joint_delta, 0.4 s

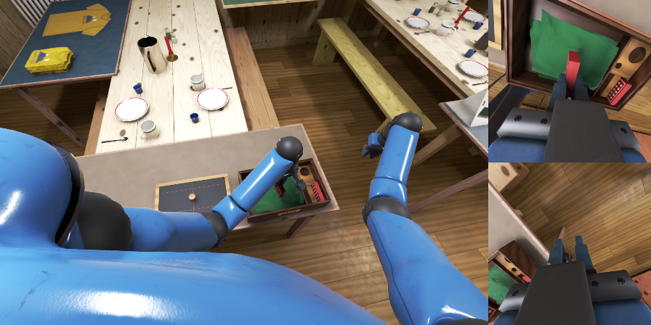R joints 11 40 60 3 -90 -16, 688 -327 162, 17 1 -98, 8 -100 0, 22. L joints -30 16 98 0 -113 68, 463 -5 150, 1 0 -100, 61 -79 1, 16. Torso joints 723. Base. Camera 96 20 867, 49 15 -86, 29 -96 0

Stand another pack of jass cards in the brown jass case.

L424621312503561511496 B500500500
